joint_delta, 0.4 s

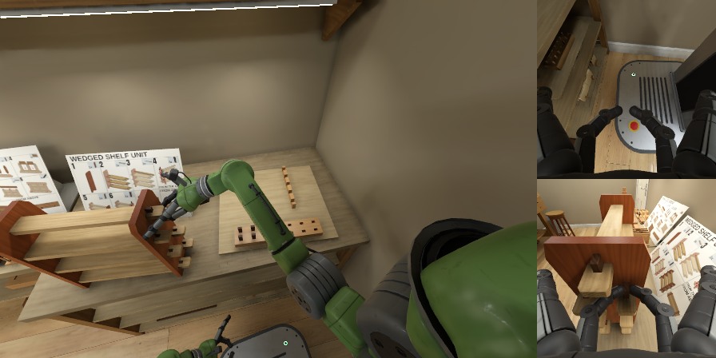R joints -20 -17 79 51 80 -87 59, 513 171 1080, 18 90 -39, 98 -19 3, 126, tips 19 -102 130, 18 101 130, -18 10 146, -18 -10 146. L joints 35 -22 11 54 63 -91 -28, 182 93 543, 0 -71 -71, -100 0 0, 126, tips 18 100 131, 18 -101 130, -18 -13 146, -18 12 146. Torso joints 710. Base. Head -18 48. Camera 107 -24 1555, 64 -21 -74, -31 -95 0

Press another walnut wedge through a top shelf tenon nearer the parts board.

R502493483505507519472500t500500500i500500500m500486494r500514493 Lt500501499i500500500m500500500r500500500 B500500500
